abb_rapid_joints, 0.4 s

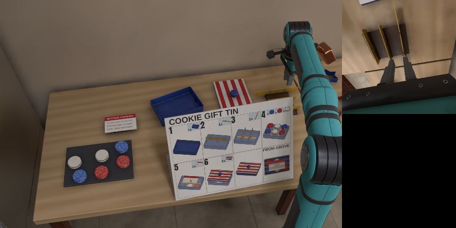R joints 5 4 93 -4 84 76, 695 -66 97, -3 -7 -100, 98 17 -4, 22. Base. Camera -325 347 1088, 65 4 -76, 3 -100 -3
MoveAbsJ [4.6,4.4,93.1,-3.9,83.9,75.9], vmax, fine, tool0;
g_MoveTo 21.9;
Set_base [0.0,0.0,0.0];

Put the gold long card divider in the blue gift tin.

MoveAbsJ [3.4,4.7,96.7,-0.3,78.5,77.8], vmax, fine, tool0;
Set_base [-0.1,0.1,0.0];
